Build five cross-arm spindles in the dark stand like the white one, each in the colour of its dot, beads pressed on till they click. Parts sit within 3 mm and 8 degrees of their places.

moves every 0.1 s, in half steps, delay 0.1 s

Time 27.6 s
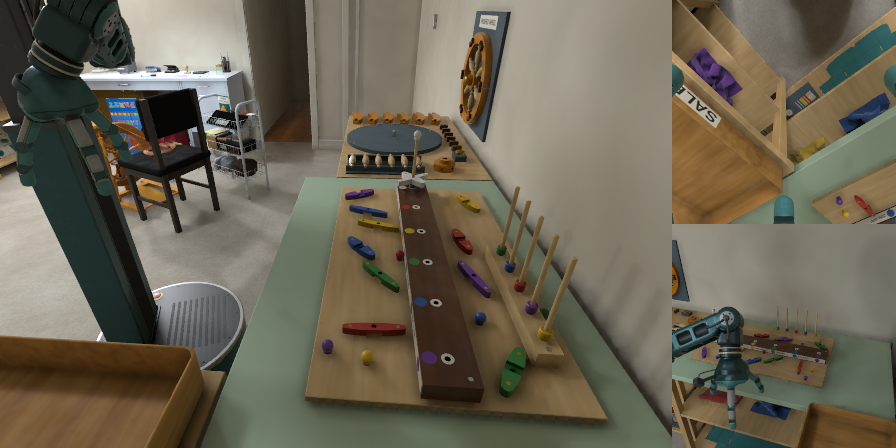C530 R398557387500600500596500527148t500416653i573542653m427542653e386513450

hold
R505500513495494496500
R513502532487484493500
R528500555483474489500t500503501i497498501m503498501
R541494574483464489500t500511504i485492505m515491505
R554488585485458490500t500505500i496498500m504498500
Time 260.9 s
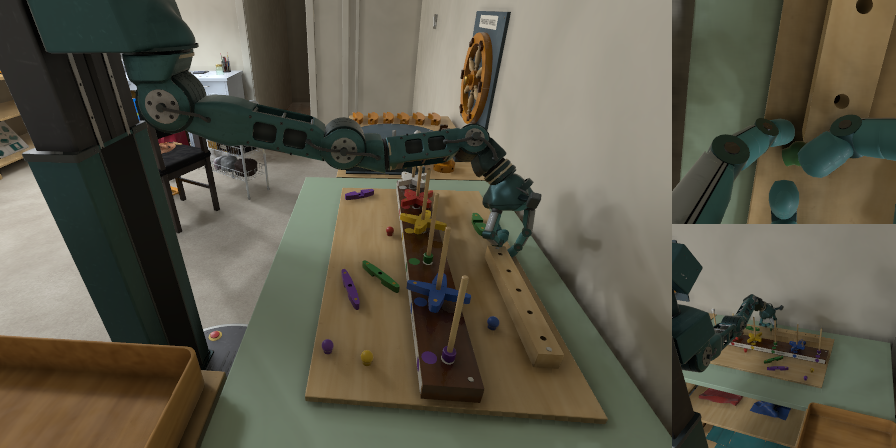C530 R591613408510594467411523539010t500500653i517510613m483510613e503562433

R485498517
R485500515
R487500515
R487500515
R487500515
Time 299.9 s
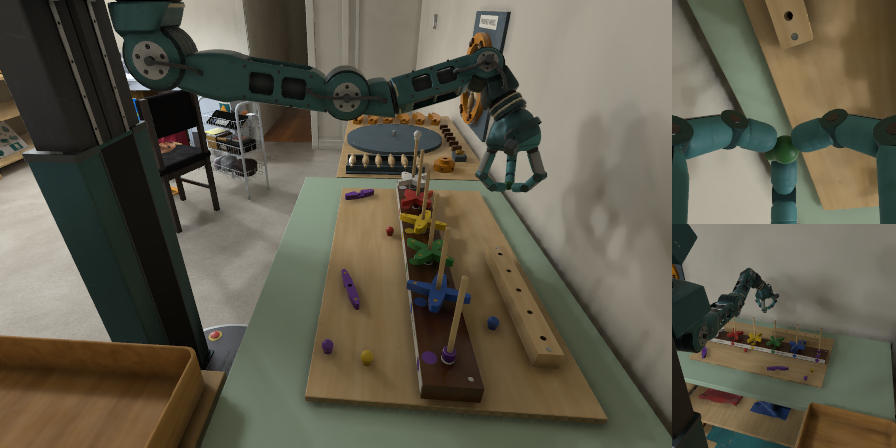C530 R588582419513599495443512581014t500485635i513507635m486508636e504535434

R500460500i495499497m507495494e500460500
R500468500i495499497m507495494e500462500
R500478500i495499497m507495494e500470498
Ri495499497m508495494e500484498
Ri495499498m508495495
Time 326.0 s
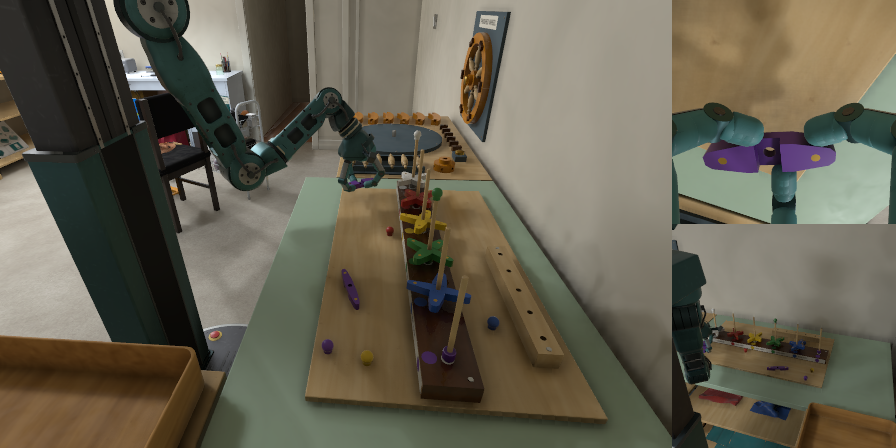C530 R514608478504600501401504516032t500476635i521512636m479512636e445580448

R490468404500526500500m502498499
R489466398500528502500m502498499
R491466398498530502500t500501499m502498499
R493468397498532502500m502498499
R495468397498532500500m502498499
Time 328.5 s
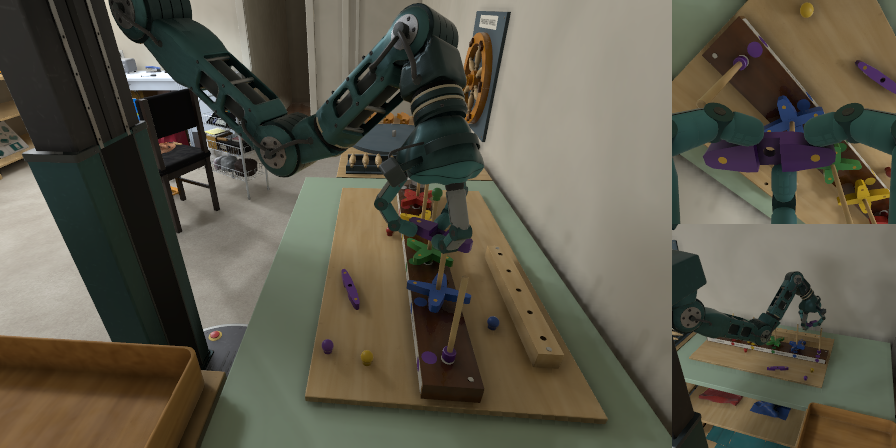C530 R531567348500600498475502597032t500476636i521512635m479512636e481548395

R519522455500506498500m502497498
R510530480i499499499m502497498
Ri499499499m502497499
R502504500i499499499m502497499
Ri499498499m502497499
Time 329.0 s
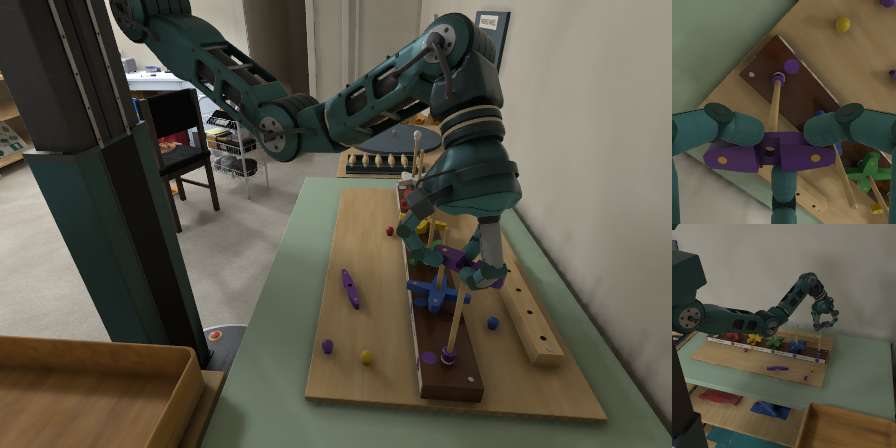C530 R536570337500600499480501598032t500476636i521512635m479512635e483541389

Rm502497499
R500504502498500498500i499498499m502497499
R500508502496500499500i499498499m502497499
R502510502494500499500i499499499m502497498
R502510500i499499499m502497498
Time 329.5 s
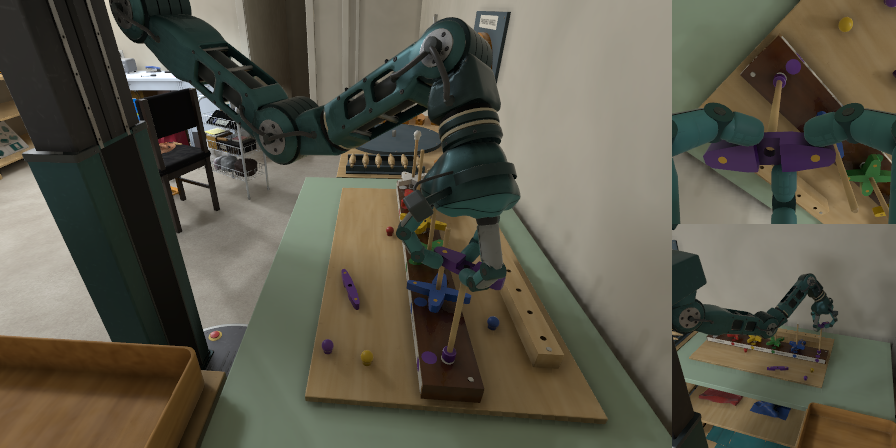C530 R536571337501600497480503598032t500476636i521512635m479512636e482542390

R500512500i499499499m502497498
R500512500i499498499m502497499
R500512500i499498499m502497499
R500508500i499498499m502497499
Ri499498499m502497499
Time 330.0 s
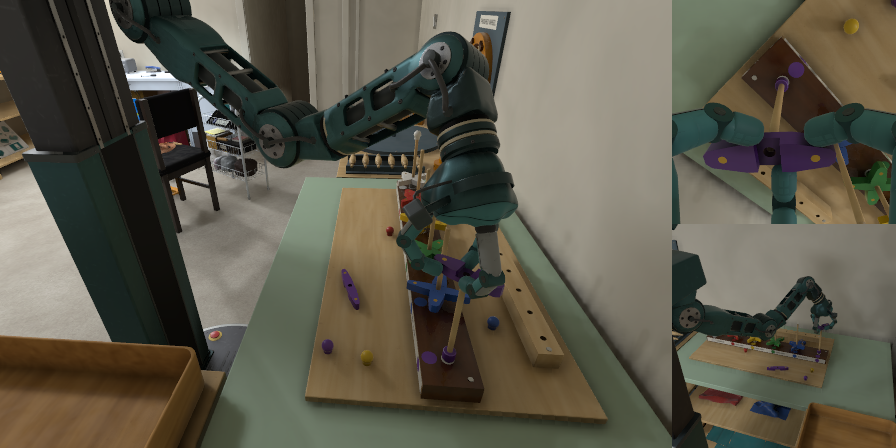C530 R536574337501600495480505598032t500476636i521512635m479512636e482544391

Ri499498500m502497499
Ri499498500m502497499
R500500500i499498500m502497499
R500518502500500498500i499498499m502497499
R498544502497500496500i499498499m502497499
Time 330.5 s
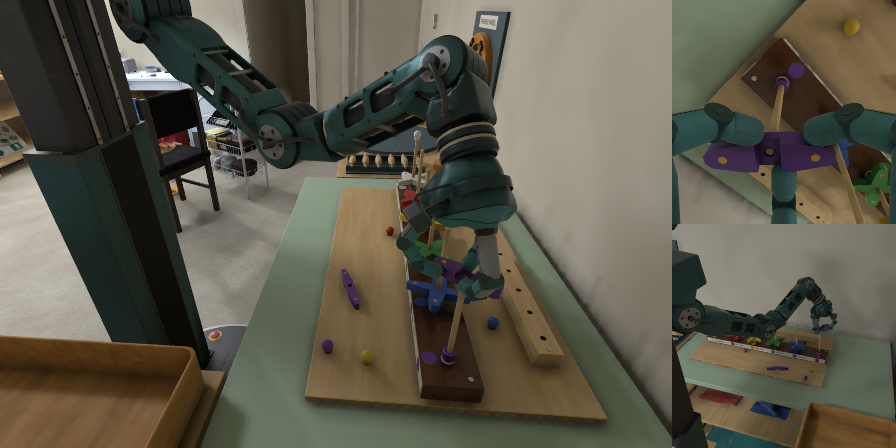C530 R536574337501600495480505598032t500476636i521512636m479512636e482544391

R498562500495500495500i499498499m502497499
R498562500i499498499m502497499
R500552500495500497500i499498499m502497498
R500538500i499498499m502497498
R500522500491500496500i499498499m502497498
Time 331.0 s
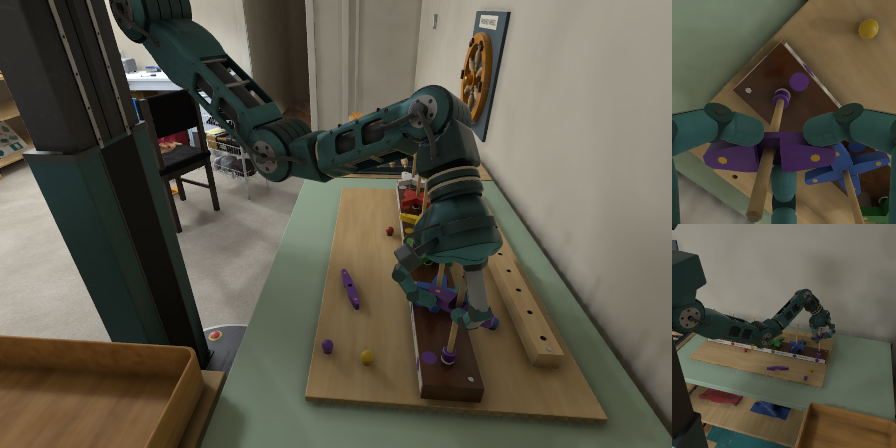C530 R536587337504600492480509598032t500476636i521512635m479512636e478551394

R500510502480500490500i499498499m502497499
R500504502472500485500i499498499m502497499
R498500502470500486500i500498499m502497499
R498500502470500486500i500498499m502497499
R500502502469500486500i500498499m502497499
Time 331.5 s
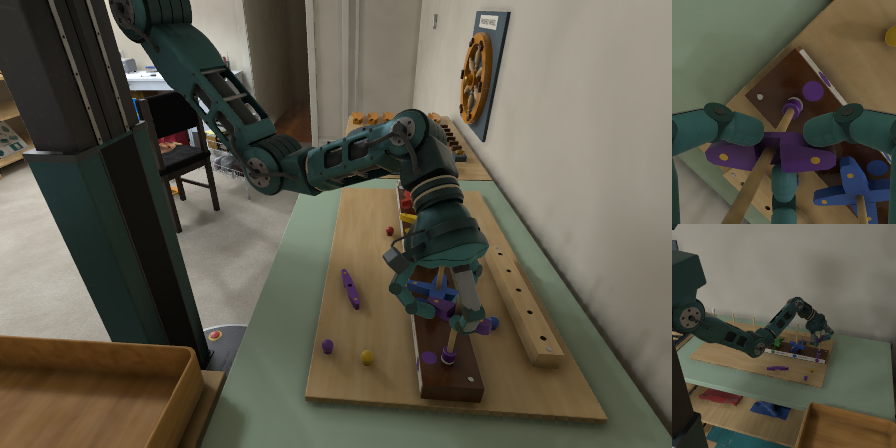C530 R536590337513596475481527594032t500476636i521512635m479512636e472561400

R500502500477500488500i500498500m502497499
R500500500i500499500m502497499
R500498498505500503500i500499500m502497499
R500498498516500509500i499499500
R502508498516500509500
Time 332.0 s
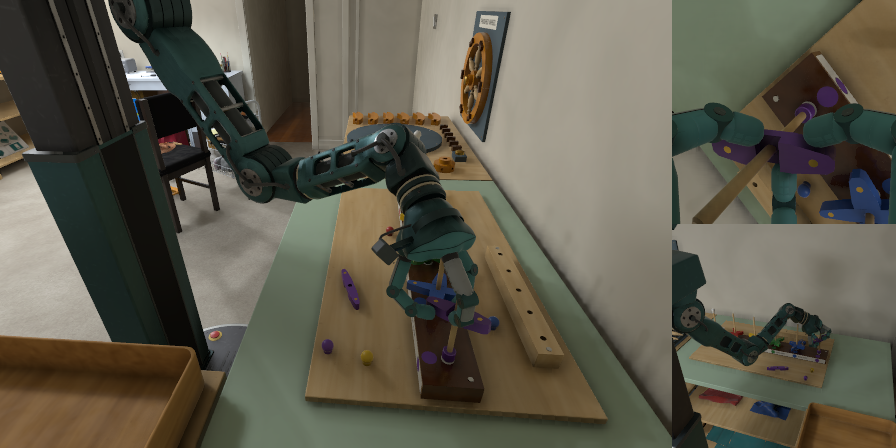C530 R537590337520590462484541590031t500476636i520512635m479512636e468566405

R500526500
R498538502502500502500
R498544502
R500542500
R500542500
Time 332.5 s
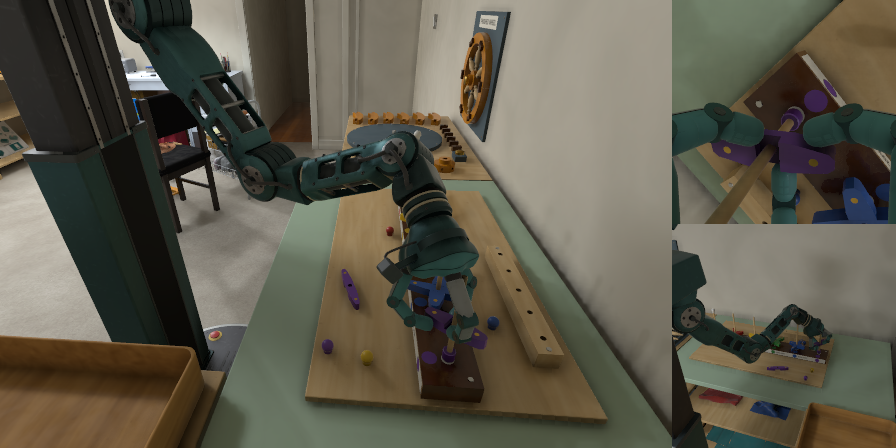C530 R536597337516594469482534592031t500476636i520512635m479512636e469565404

R500534500
R500526500
R500514500t500500499m502499499
Rt500498500i502501500m500500499
R500500500t500496501i504502501m497502500
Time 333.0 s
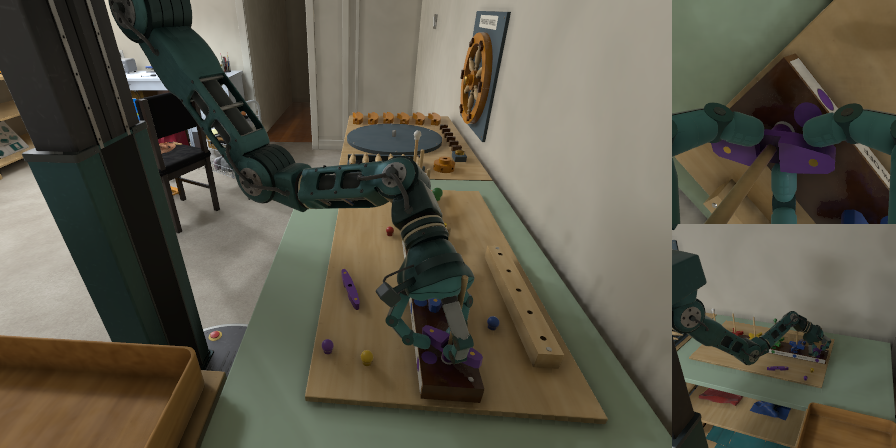C530 R537605337516594469482534592031t500476636i520512635m479512636e468566404

Rt500496501i504502501
Ri503502501m497502501
hold
hold
R500494500t500502500m501500500
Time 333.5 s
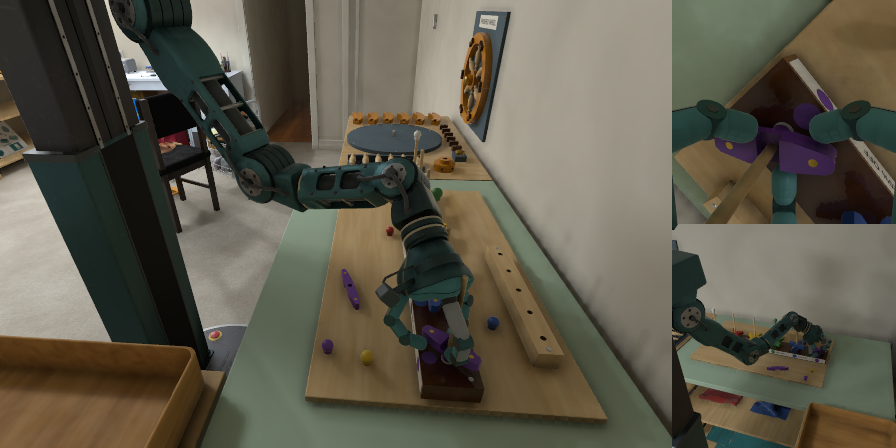C530 R537605337516594469482534592040t500471636i524514636m476514636e468566404

R496470503502498502500t500505500i496498500m504498500
R486448509505496503500
R456450525509492506500i496498500m504498500
R426472546514488509500t500501499i498499499m502499499
R412496559519486512500t500499500i499499500m501499500
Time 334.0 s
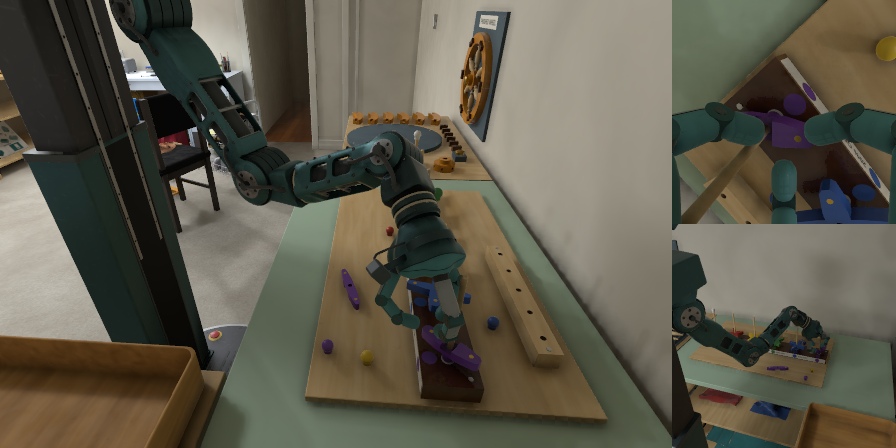C530 R531596341514595474477529593031t500476636i521512636m479512636e466567404

R411514565521482514500t500499500i498499499m502499499
R420526566523478514500t500501500i497498499m504498499
R432530565525474513500t500501500i499500500m501500500
R450530565525470513500i501500501m499501501
R466530562525470511500
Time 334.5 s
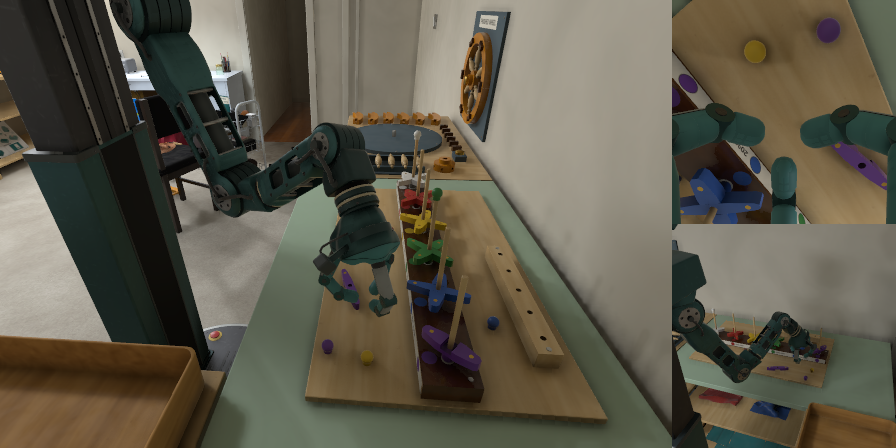C530 R510601358507600494457508590027t500477636i519511635m482510636e452576410

R486530560524468509500
R498530558522468510500
R507526554520470508500
R512522547515476505500
R510514527509486502500
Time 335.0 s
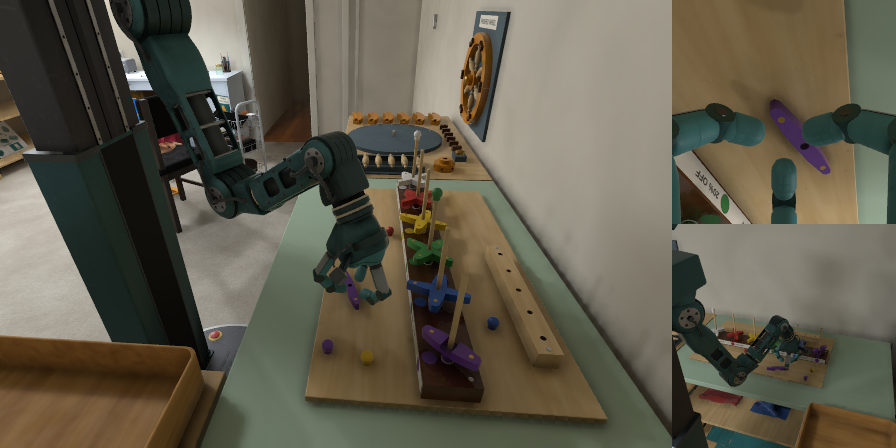C530 R508608373497599514434488575030t500477636i520511636m480511637e449578412

R502506510
hold
hold
R500516498
R500532500
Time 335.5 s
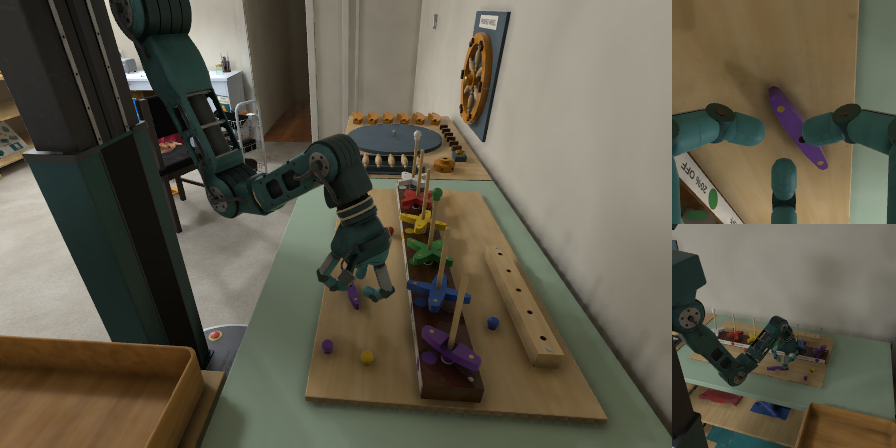C530 R508609376496599516432486571030t500477636i520511636m480512637e449578412

R500534500
R500524500
R500516498
R500512498
R500506500
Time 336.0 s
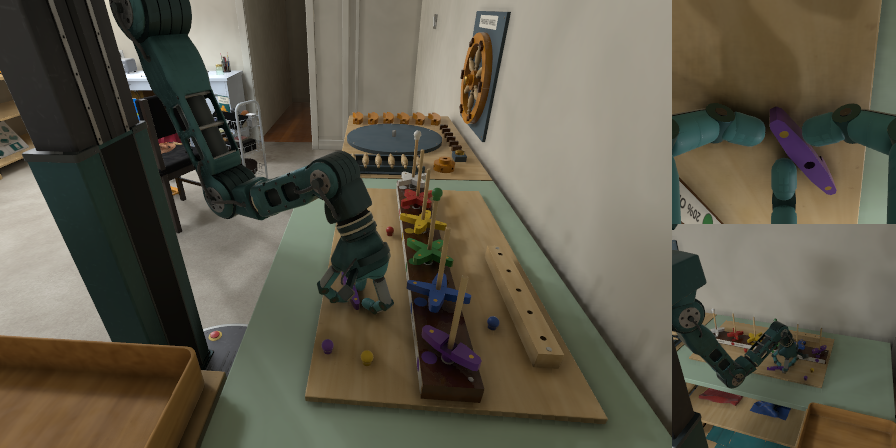C530 R508616375496599516432485572030t500477636i520511636m480512637e447579414

hold
Rt500503500i498499500m502499500
Rt500505500i496498500m504497500
hold
Rt500504501i496498500m504497500
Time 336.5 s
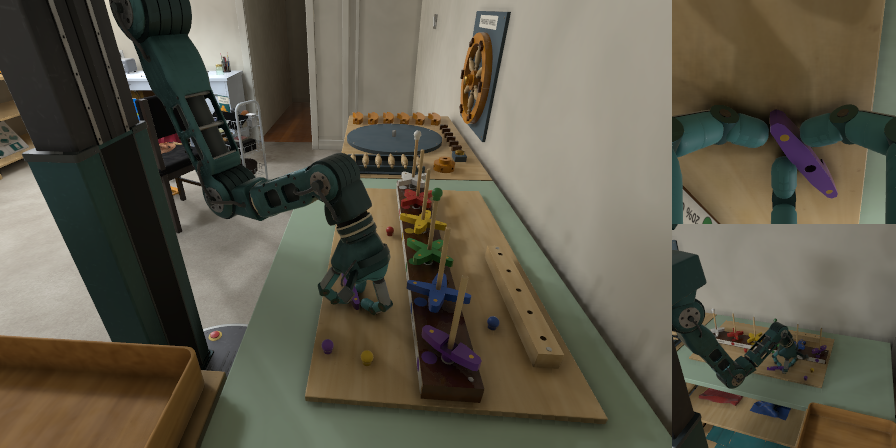C530 R508617376496599516432486572024t500480636i518510636m482510637e447579414

Rt500503501i496497500m505497500
Rt500503500i500500499m500500499
Rt500500499i498499498m502499498
Rt500500498i496498497m504498497
hold
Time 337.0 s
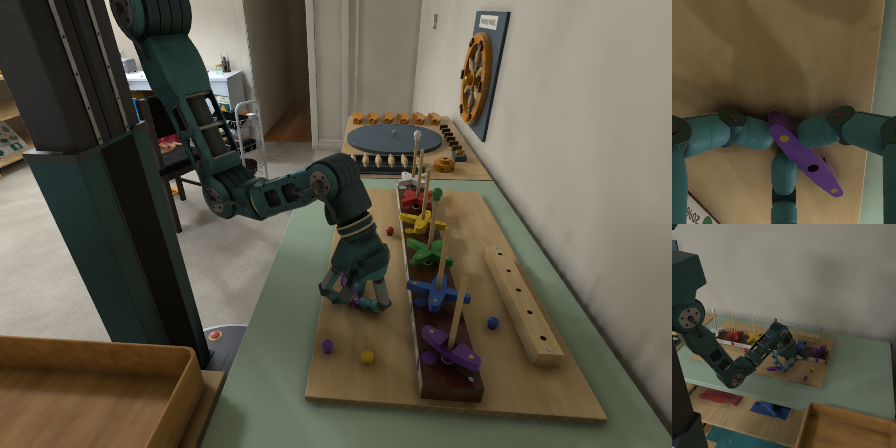C530 R508617376496599516432486572019t500483636i517510636m485509636e447579414

R500496500t500501499i495497498
R500490500
R500480500
R500474500
R502470500
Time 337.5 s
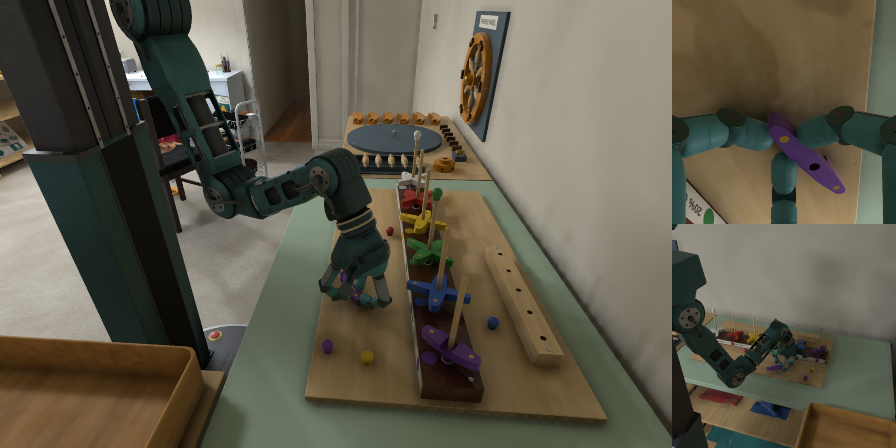C530 R508614376496599516432486572019t500483635i517510637m485508636e448579413

R502470500
R500480500
hold
Ri495497497
hold
Rm503499498
Rm503499498
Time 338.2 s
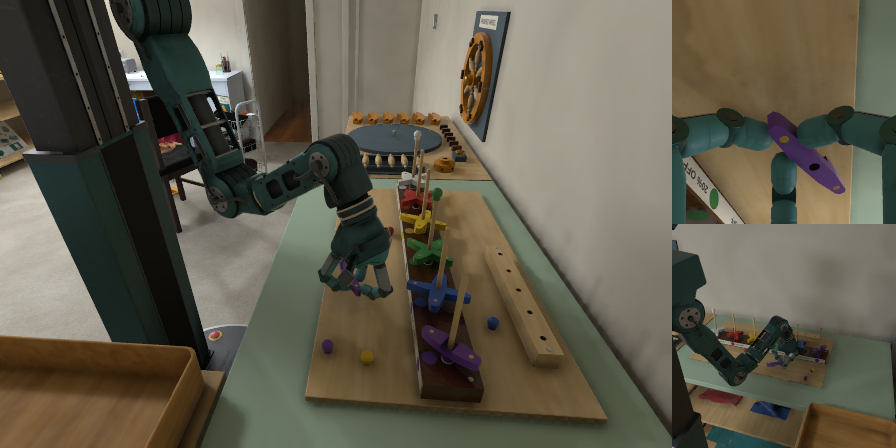C530 R508609375496599516432486572019t500483635i517510637m485508636e449578412

Rm503499498
Rt500501500m503499498
Rm503499498
Rm503499499
Rm503499499
Ri495496497
R505490493500504500500m503499498
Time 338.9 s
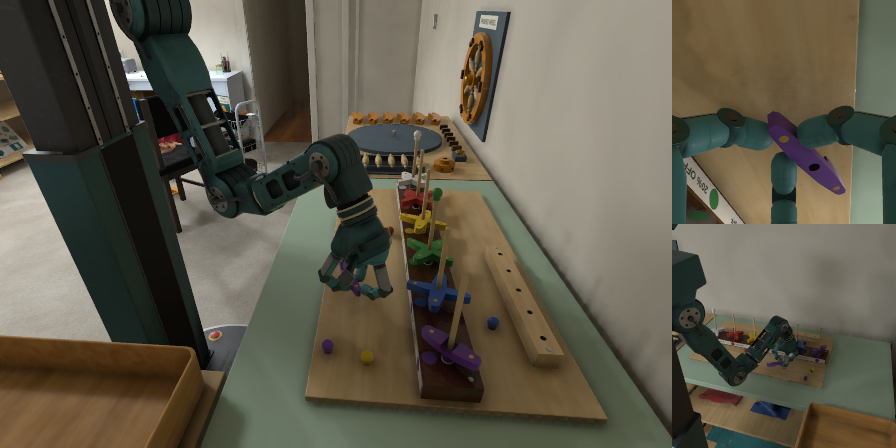C530 R508609375496599516432486572019t500483636i517510637m485508637e449578412

R512470481500512500500m503499498
R521452465500522500500m503499498
R527444454498530500500
R530446447498536500500m503499499
R530448449498538500500m503499499
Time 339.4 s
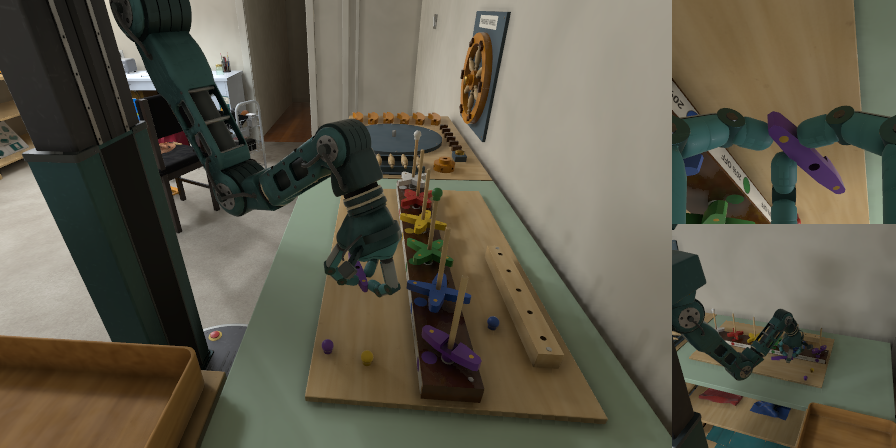C530 R512601369498599516443486581019t500483636i517510637m486508637e456574407

R529452451498538500500m503499499
R527454454498538500500m503500498
R526454456500538500500m503500498
R526454456500538500500m503500498
R525454454500538500500m503500498
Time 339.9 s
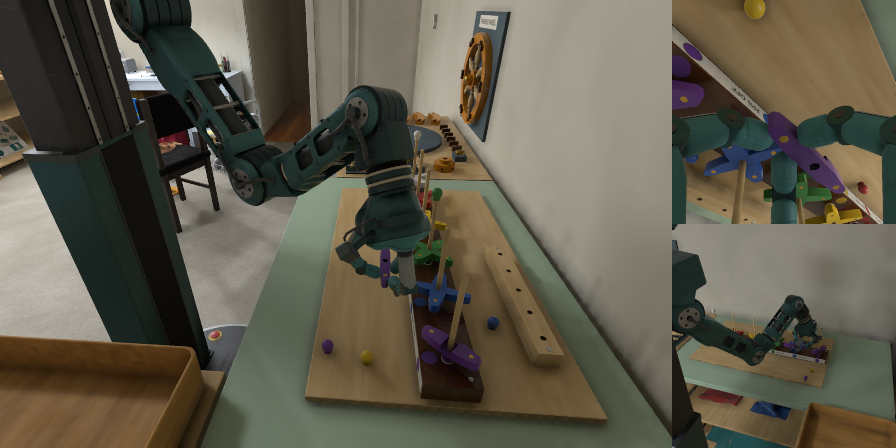C530 R520588356503599515473486595019t500483636i517510637m486508637e467563398

R525454454498538500500i494496496m503500498
R525454454500538500500i494496496m503500498
R528454455500538500500m503500499
R529450451500538500500m503500499
R530446449502538500500m503500499
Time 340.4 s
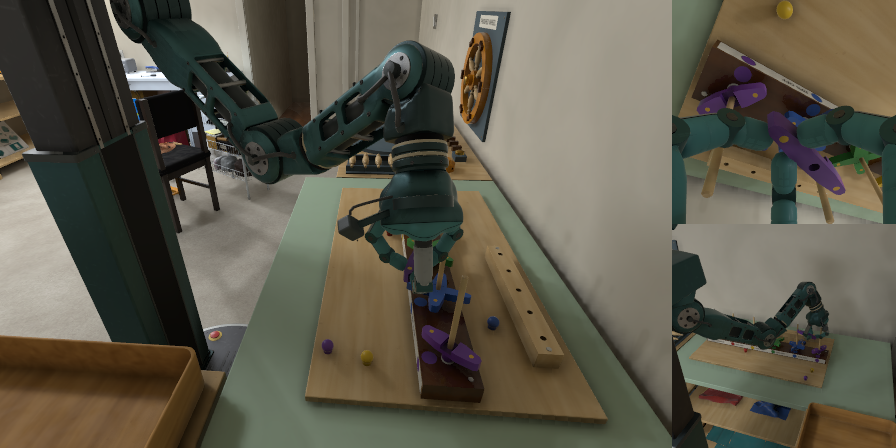C530 R527576344508599513508486599019t500483636i517510637m485508636e477548389

R531444444502536500500m503500498
R532446446500532500500m503500498
R522460459500522500500m503500498
R510480481500510500500m503500499
Rm503500499
